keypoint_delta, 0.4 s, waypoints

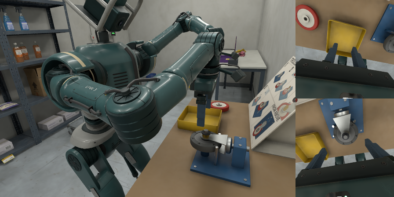R 161 253 508, 0 100 5, -44 5 -90, 110. L 248 245 722, 0 100 1, -44 1 -90, 40. Base. Camera 419, -3 35 93, 100 7 0

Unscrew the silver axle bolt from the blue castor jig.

R502500503499505489499494489 L500499500 B500500500
